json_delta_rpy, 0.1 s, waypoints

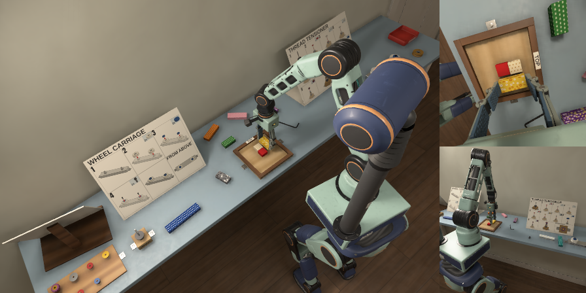R 432 139 56, -1 -1 -100, 98 20 -1, 62. Base. Camera -335 613 1217, 58 -19 -79, -44 -89 -10

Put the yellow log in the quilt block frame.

{"arm": {"position": {"x": -0.6, "y": 0.8, "z": -9.2}, "rotation": {"roll": 0.7, "pitch": -0.6, "yaw": -0.9}, "grip": 0.41}, "base": {"forward": -0.1, "left": 0.0, "turn_left": 0.0}}
